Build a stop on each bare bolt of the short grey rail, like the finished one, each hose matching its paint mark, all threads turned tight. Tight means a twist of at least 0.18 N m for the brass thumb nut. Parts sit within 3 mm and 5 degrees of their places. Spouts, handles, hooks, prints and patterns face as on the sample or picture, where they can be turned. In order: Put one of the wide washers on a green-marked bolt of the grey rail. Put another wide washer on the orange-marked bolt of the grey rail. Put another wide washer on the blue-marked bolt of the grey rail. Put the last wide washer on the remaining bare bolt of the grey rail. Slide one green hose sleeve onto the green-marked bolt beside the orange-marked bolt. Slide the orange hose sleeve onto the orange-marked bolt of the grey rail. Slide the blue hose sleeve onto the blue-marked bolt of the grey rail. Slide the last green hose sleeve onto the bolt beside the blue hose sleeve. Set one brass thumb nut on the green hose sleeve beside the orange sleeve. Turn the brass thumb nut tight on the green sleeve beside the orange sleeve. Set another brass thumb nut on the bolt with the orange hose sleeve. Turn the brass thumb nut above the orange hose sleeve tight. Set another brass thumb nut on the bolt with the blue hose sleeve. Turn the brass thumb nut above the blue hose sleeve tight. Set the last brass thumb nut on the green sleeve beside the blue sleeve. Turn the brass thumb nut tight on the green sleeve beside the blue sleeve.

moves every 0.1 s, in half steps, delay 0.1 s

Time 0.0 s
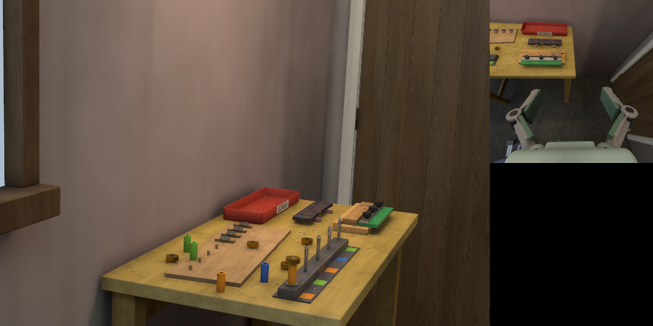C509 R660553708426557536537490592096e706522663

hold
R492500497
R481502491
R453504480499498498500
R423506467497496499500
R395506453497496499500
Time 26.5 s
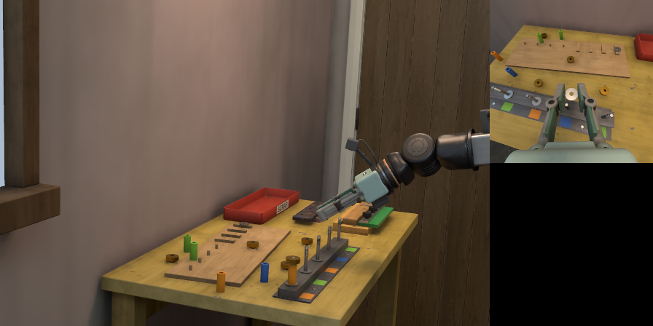C509 R547588623419557509511500599022e616550607

R514508487
hold
R502504499
hold
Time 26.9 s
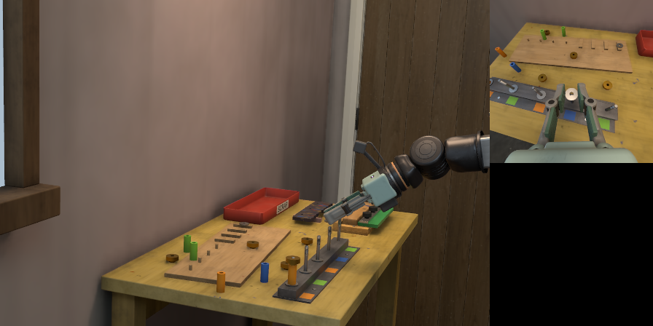C509 R551589620419557509511500599022e619551605

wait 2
R500506500
R502514499
R500522500
R500528500
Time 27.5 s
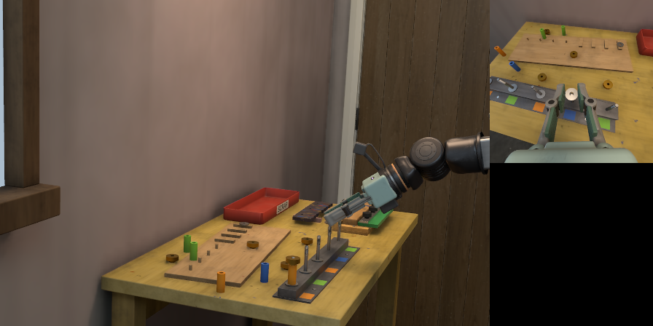C509 R551590620419557509511500599022e619551605

R500540500
R500552500
R500558500
R500556500
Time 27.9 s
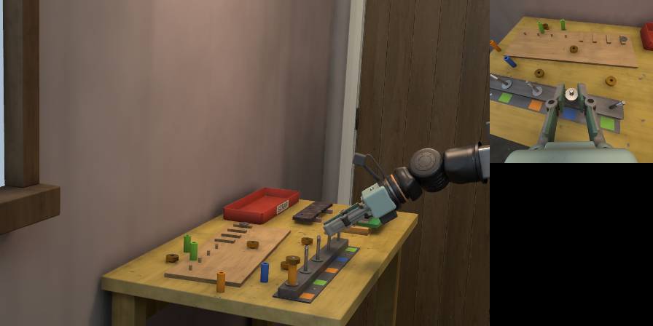C509 R551597620419557509511500599022e619556605

R501542502
R501528502
R500516500
R500508500
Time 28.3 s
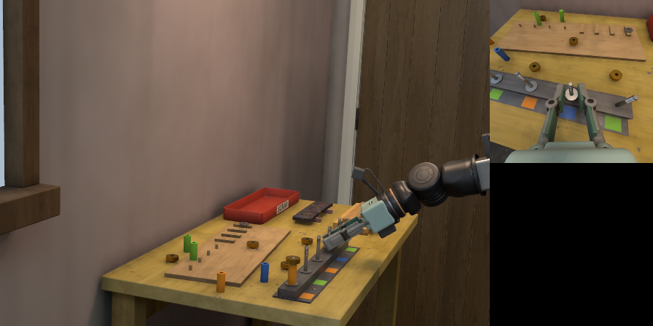C509 R551603620419557509511500599022e619562605

hold
hold
R500500500500502500514
hold
hold
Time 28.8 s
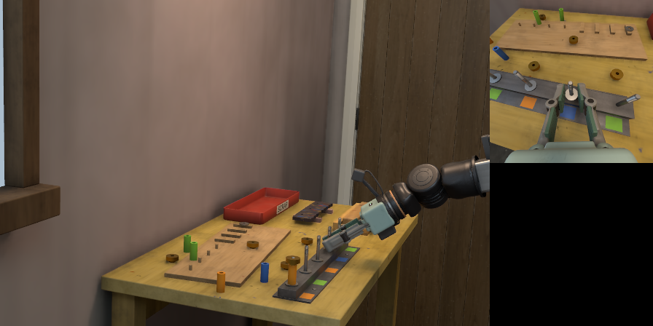C509 R551604620419557509511500599022e619563605

hold
hold
hold
R500488500
R500474500
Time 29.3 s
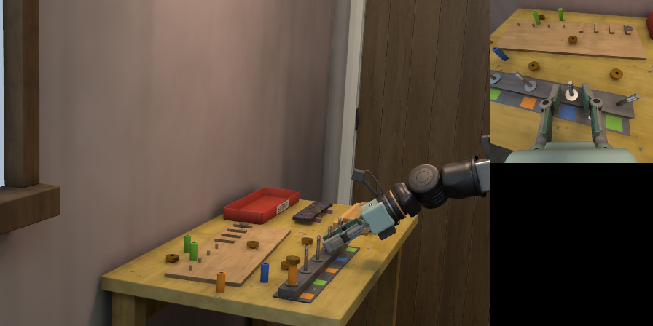C509 R551604620419557510512500599036e619563605

R499444503
R496422506
R489412514
R479420523
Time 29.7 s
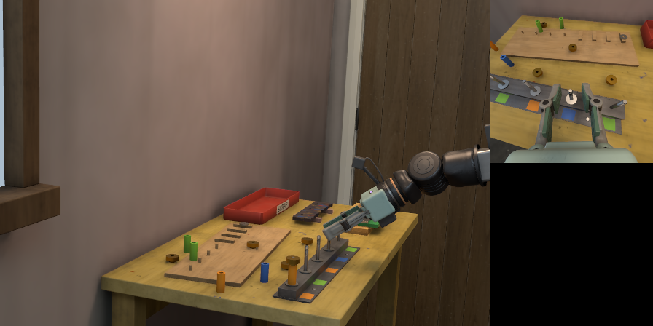C509 R551597621419557510512500599036e619557605

R465448538
R449478556
R431504575
R418518590
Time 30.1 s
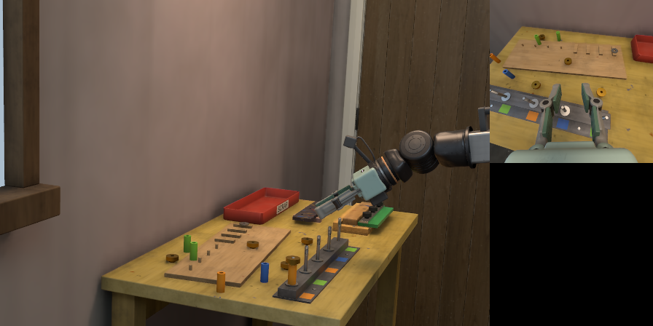C509 R545587627419558510512500599036e615549609

R410524601
R407528604500502500500
R405528605
R405530605
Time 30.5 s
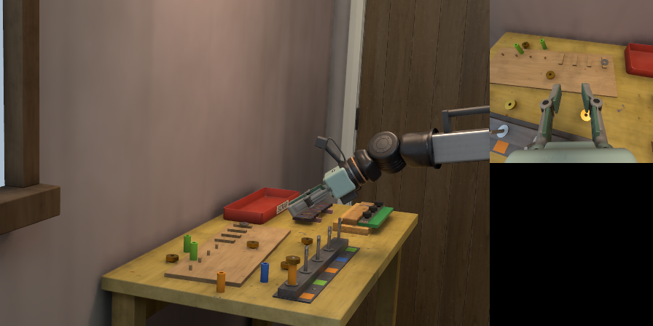C509 R532591642419557510512500599036e601553623

R406532607500502500500
R407532604
R414532596
R426530584
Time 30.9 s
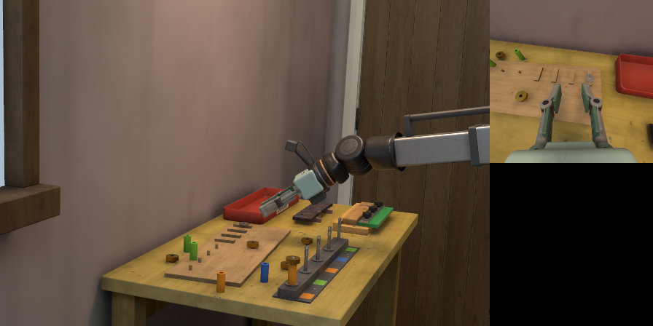C509 R517596658419558510513500599036e586557638

R444526565
R459522545
R475516527
R487512515
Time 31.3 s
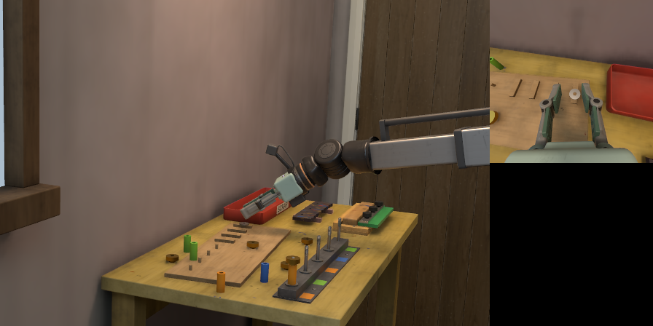C509 R508599668419558511513500599036e575562649

hold
hold
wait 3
R500508500
R500514500
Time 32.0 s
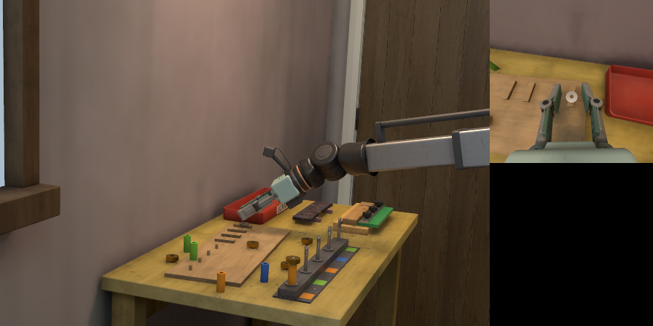C509 R507601670419557511513500599036e573563650

R500520500
R500522500
R500518500
R500514500
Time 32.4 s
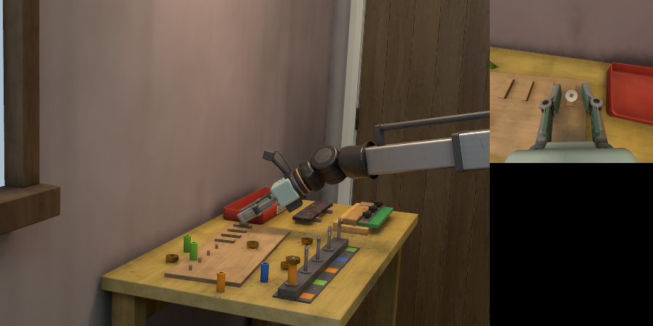C509 R507603670419557511513500599036e573565650

hold
hold
hold
R500500500500502500476
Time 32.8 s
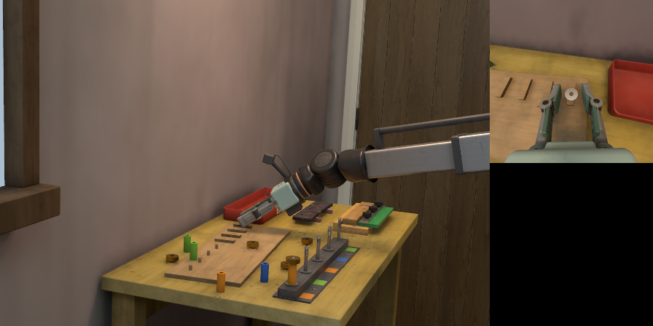C509 R507605670419557511513500599036e573567651

hold
hold
hold
hold
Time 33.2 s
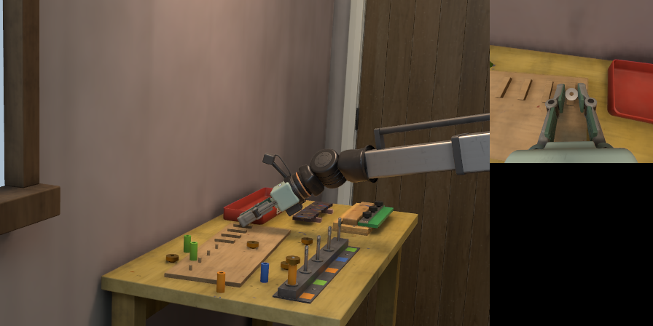C509 R507605670419557511514500599022e573567650

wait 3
R502490499
R505478498
R526462486
R548452471
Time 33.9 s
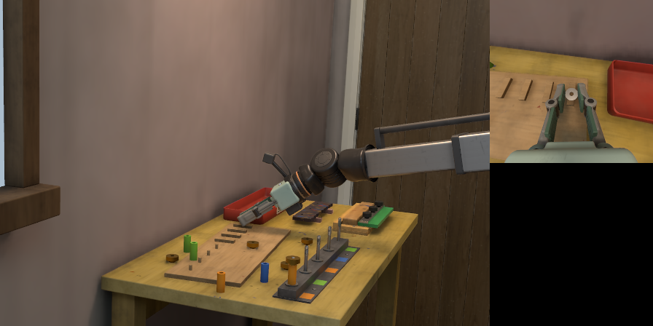C509 R507604670419557512514500599022e574566650

R578450454500498500500
R597452443
R610458437
R617462434
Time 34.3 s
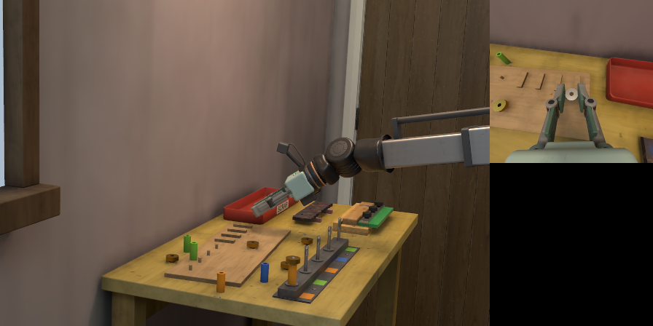C509 R514598665419558511514500599022e583559644

R619468433
R618472431
R618476431
R616478432500498500500
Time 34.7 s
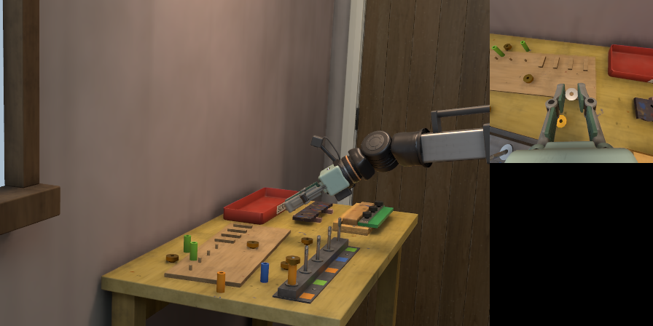C509 R535591654419557511513500599022e601554634

R608484438
R594488446
R571496459
R550502470
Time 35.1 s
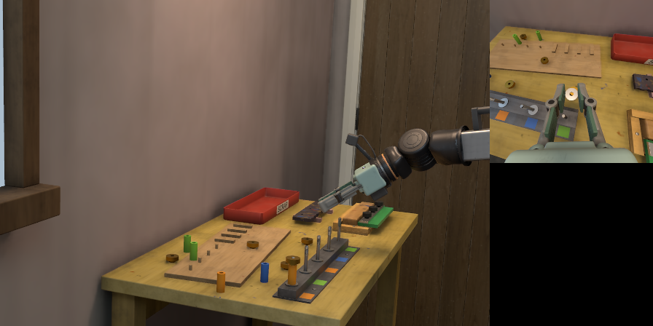C509 R552588644419557510513500599022e619551624

R529506482
R514508492
hold
R502504499
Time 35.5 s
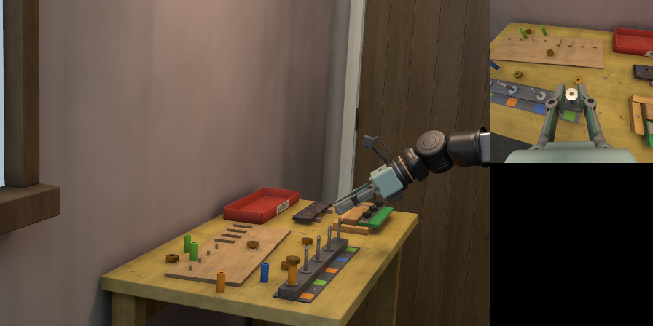C509 R558589640419557510513500599022e625551620

hold
hold
hold
R500508500
R500514500
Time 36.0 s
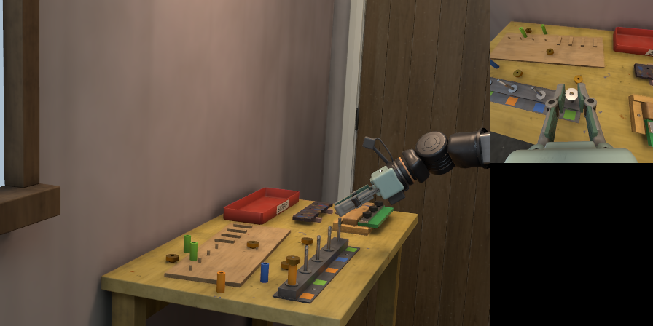C509 R559589640419557510513500599022e625551620

R500522500
R500528500
R500540500
R500554500
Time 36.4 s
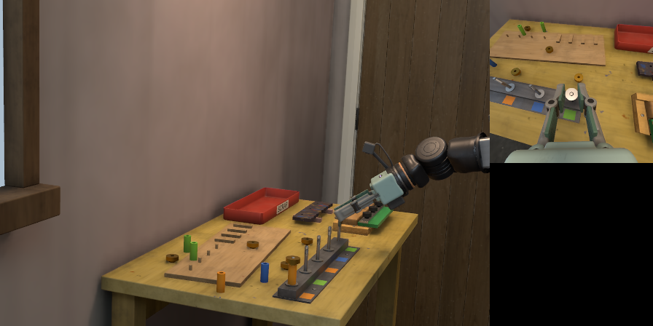C509 R559593640419557510513500599022e625553620

R500558500
R500554500
R500542500
R502528499
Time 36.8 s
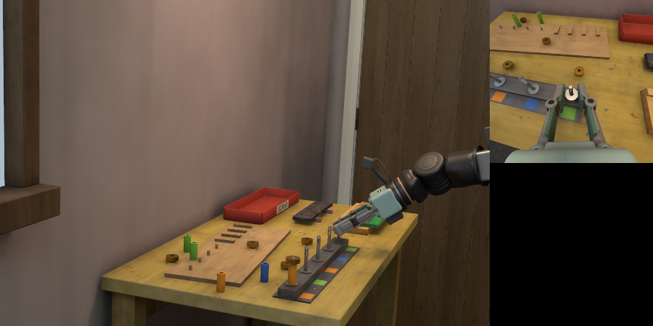C509 R559601640419557510512500599022e625560621

R500516500
hold
hold
hold
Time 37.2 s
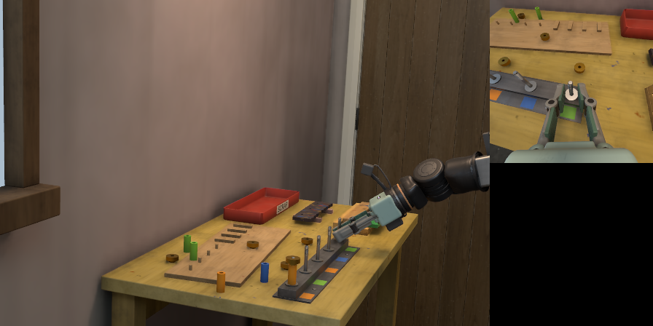C509 R559604640419557510512500599022e625563621

R500502500500500500514
hold
hold
hold
hold
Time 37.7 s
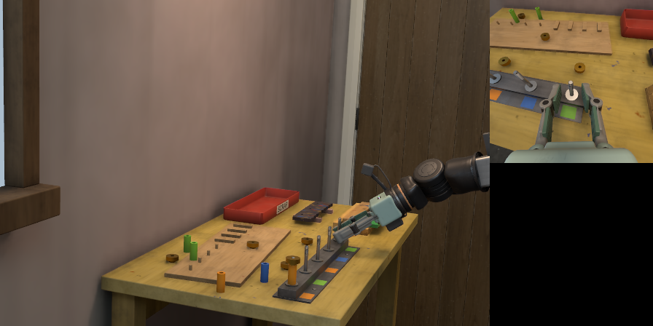C509 R559604640418557510512500599036e625563621

hold
R500488500
R500472500
R497440497
R491414495
R480406489
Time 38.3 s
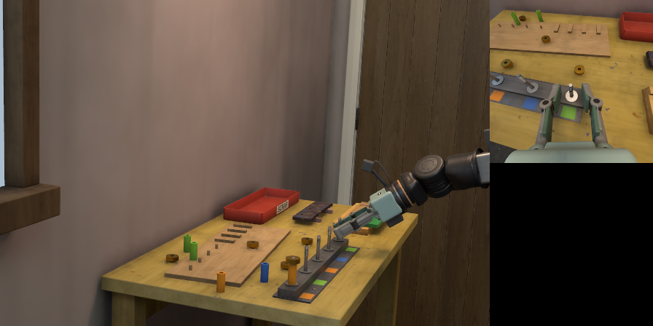C509 R559601640419557510513500599036e625560621

R467416484
R443446471500498500500
R418476460
R395496449500496500500
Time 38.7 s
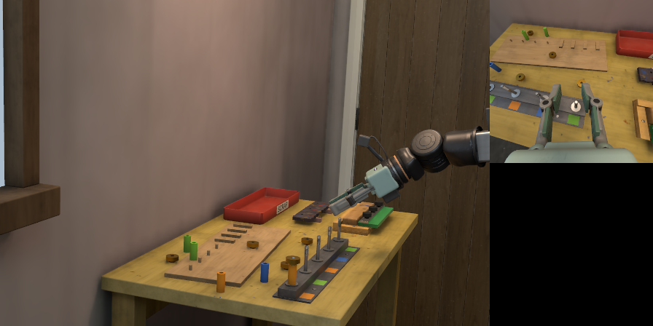C509 R554587637419557510512500599036e621549619

R379508441
R369510434500496500500
R364512432500496500500
R363512431500496500500
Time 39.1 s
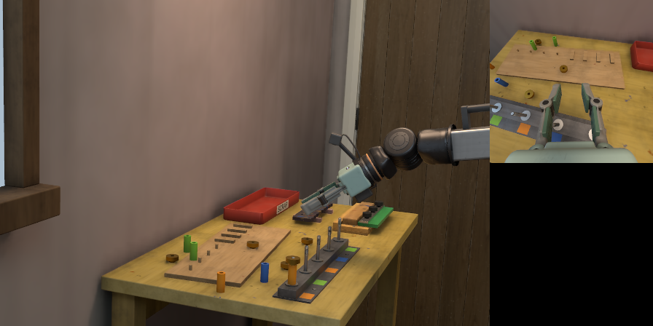C509 R540587630419558509511500599036e605550613

R363512431500496500500
R364512432500496500500
R364512432499496503500
R364514432499496503500
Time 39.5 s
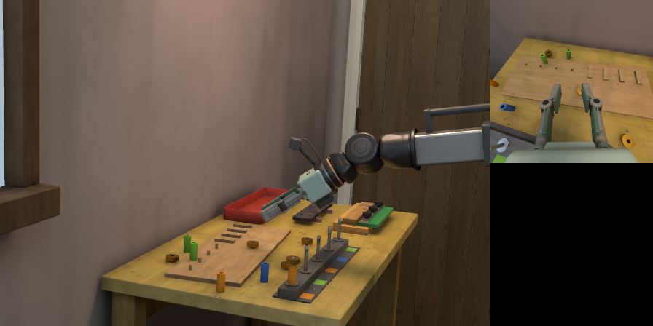C509 R516589619419558507509500600036e585552606

R366516432498496501500
R374516436500496500500
R387516444500496500500
R411516455
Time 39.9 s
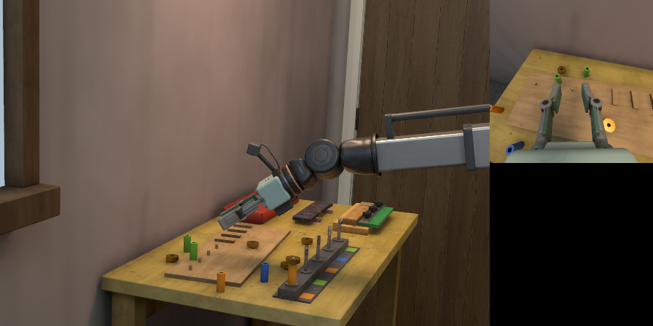C509 R497591609418557506507500600036e565554599

R434516466
R460514479500498500500
R480510489
hold
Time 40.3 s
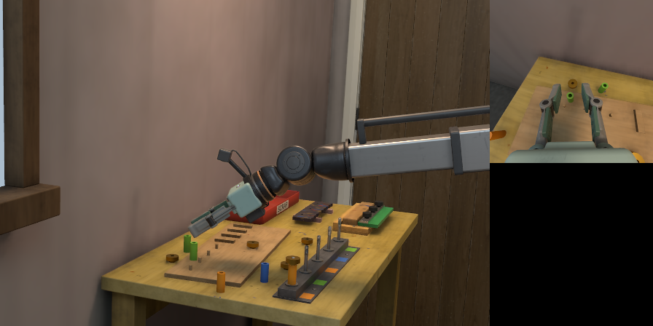C509 R483594602418557504505500600036e553557594

R499504498
hold
hold
hold
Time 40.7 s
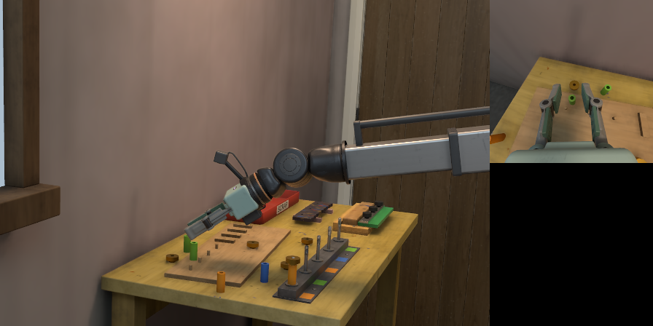C509 R482595601418557504505500600036e552557594

hold
R500514500
R500526500
R500540500
R500544500
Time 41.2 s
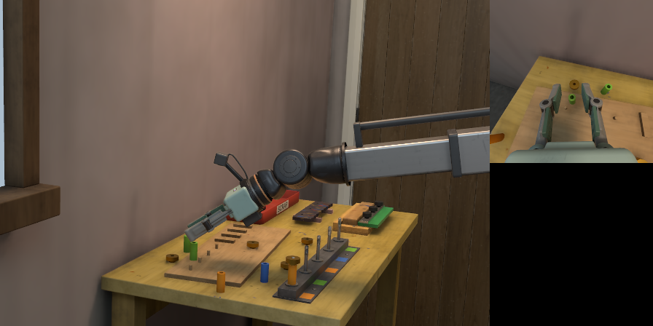C509 R482596601418558504505500600036e552559594

R500538500
R500526500
hold
hold
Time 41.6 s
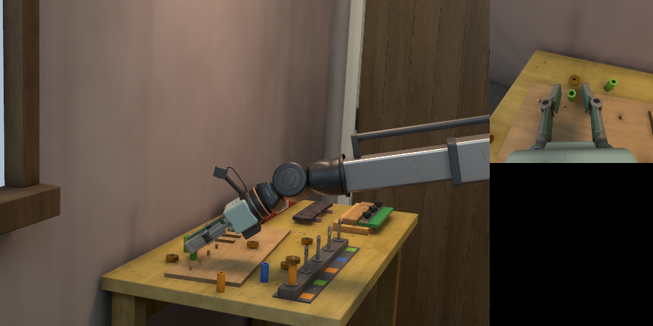C509 R482602601418557504505500600036e552564594

hold
R500502500500500500473
hold
hold
hold
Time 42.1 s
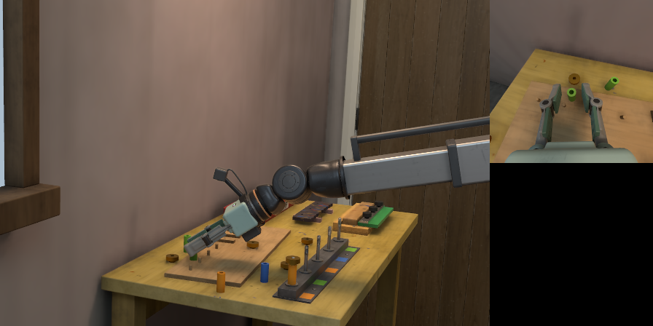C509 R482603601418557504505500600034e552565594

hold
hold
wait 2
R500486500
R508472499
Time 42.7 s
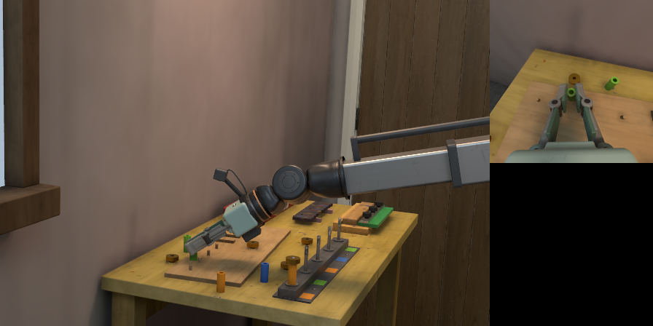C509 R482603601418557504505500600014e552565594

R533452490500496500500
R563442478500492500500
R596440465500486500500
R621446456500482500500
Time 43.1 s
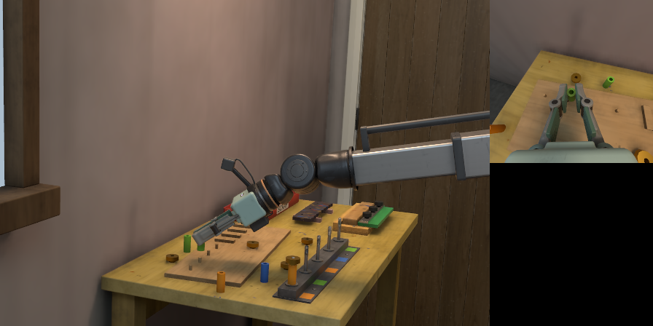C509 R485598600418558503504500600014e556560593

R635456449500480500500
R641462447500480500500
R641466447500480500500
R640470450500480500500
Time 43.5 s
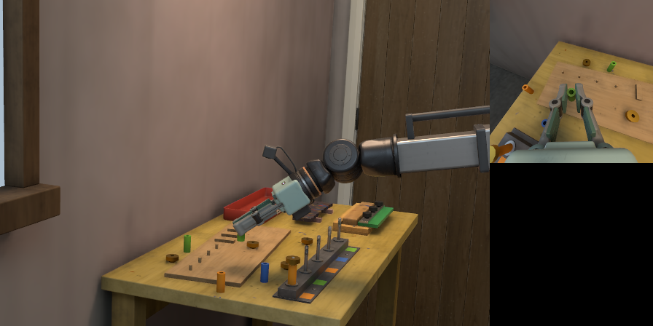C509 R505590593418558495494500600014e575553590

R632474453500482500500
R621478456500482500500
R597486462500486500500
R573494471498490501500
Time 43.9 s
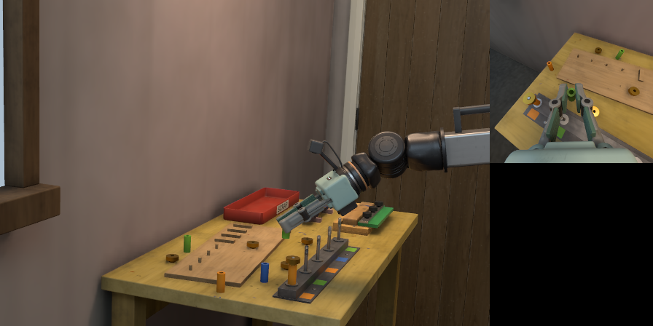C509 R528585585419557486483500599013e596548587

R545502482498494501500
R524506491
R509506496
hold
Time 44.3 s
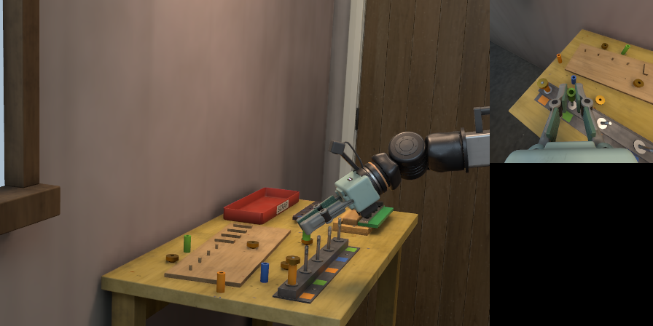C509 R535585582419557483480500598013e605548585

hold
R500502500
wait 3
R501506502
R501512502
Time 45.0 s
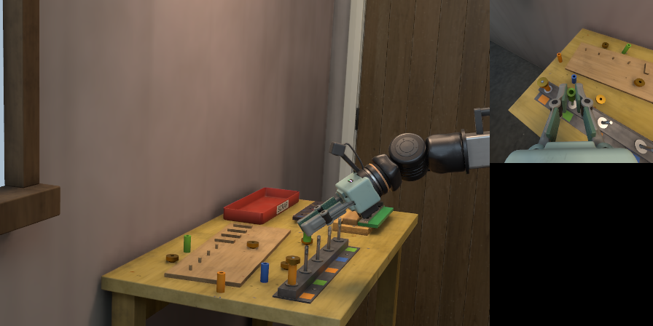C509 R536585582420557483479500598013e605548585

R501522502
R500528500
R500542500
R500552500
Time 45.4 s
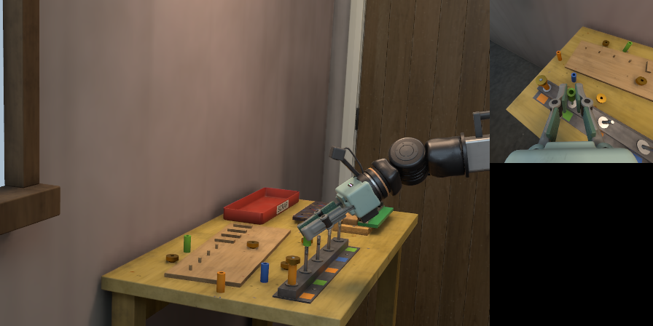C509 R536588582420557483479500598013e605551586

R500558500
R500554500
R500542500
R500528500
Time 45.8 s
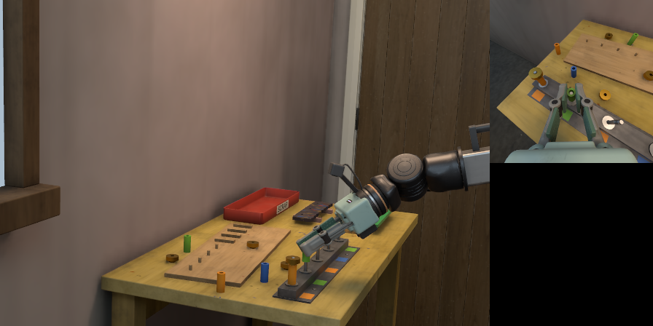C509 R536595582420557483479500598013e605557586

hold
hold
hold
R500502500
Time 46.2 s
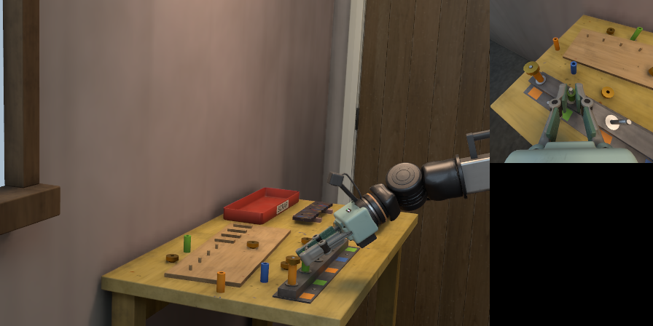C509 R536600582420557483479500598013e605560586

hold
hold
R500500500500500500523
hold
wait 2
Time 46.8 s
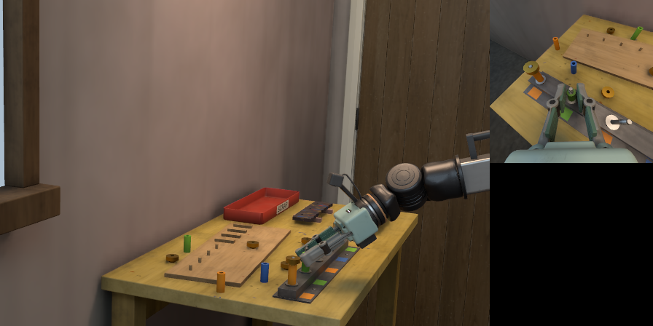C509 R536600582420557483479500598020e605560586

hold
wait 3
R500488500
R494472496500498500500
R474452487502494499500
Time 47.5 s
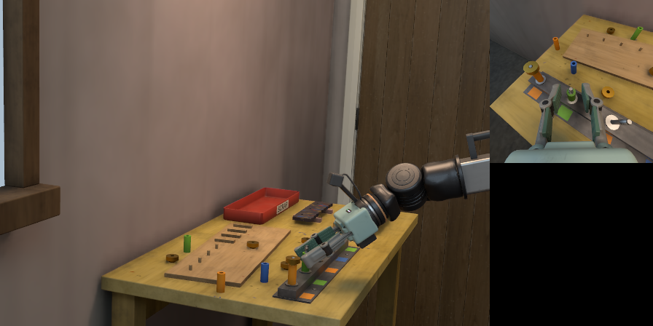C509 R536600582420557483479500598037e605560586

R449442475501488497500
R416452461501480497500
R390474447499474498500
R373496439500470500500
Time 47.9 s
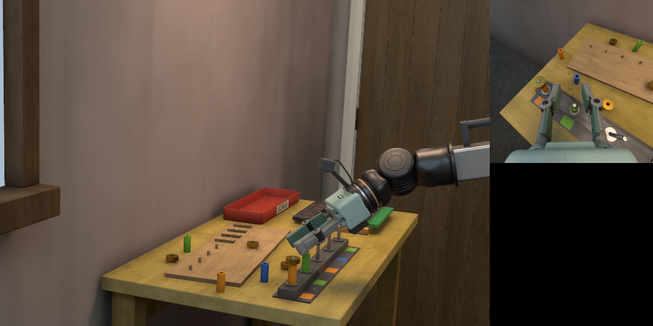C509 R530592579421558479475500597037e598554585

R365510436500468500500
R373518439500470500500
R386520447500472500500
R412522457500478500500
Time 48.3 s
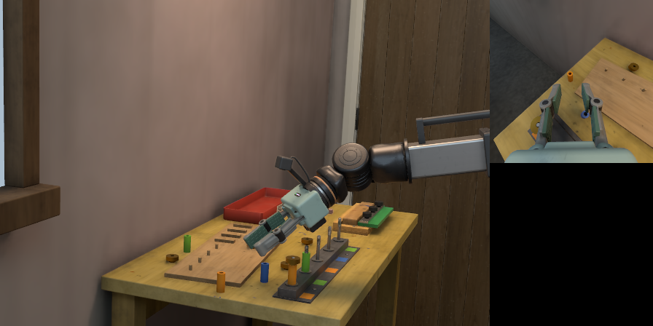C509 R510592569426558467459500591037e576554584

R437522467500484500500
R462520480
R481514491
R492508497
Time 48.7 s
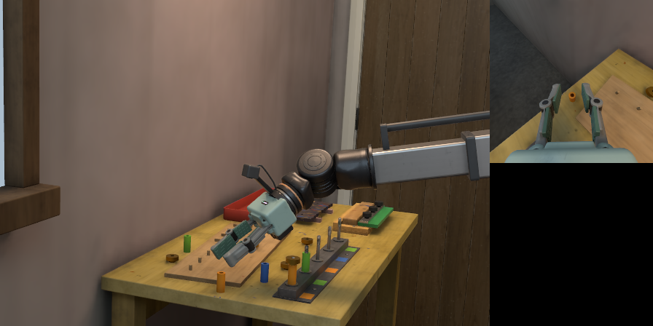C509 R498596564430559460450500587037e562557582

hold
hold
hold
hold
R500514500
